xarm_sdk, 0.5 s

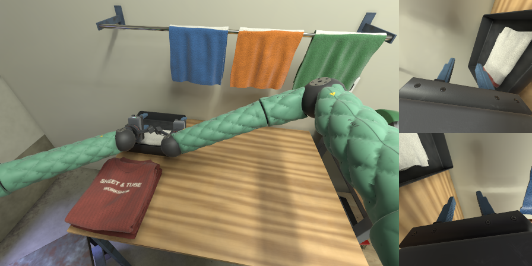R 824 76 986, 95 -13 -29, 29 -4 96, 49. L 852 268 987, 95 -14 -29, -29 4 -96, 49. Base. Head 0 41. Camera 149 5 1533, 75 0 -66, 0 -100 0
right.set_servo_cartesian([823.8, 76.4, 986.5, 106.9, 0.0, 81.9])
right.set_gripper_position(382)
left.set_servo_cartesian([851.6, 267.7, 987.4, -107.0, 0.1, -98.2])
left.set_gripper_position(379)
base.move(0.0, 0.0, 0.0)
head.move(0.1, 41.0)

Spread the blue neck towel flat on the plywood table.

right.set_servo_cartesian([824.5, 28.3, 1012.9, 90.0, -0.2, 81.8])
right.set_gripper_position(413)
left.set_servo_cartesian([852.0, 218.8, 1013.4, -90.0, 0.2, -98.1])
left.set_gripper_position(402)
head.move(0.3, 41.1)
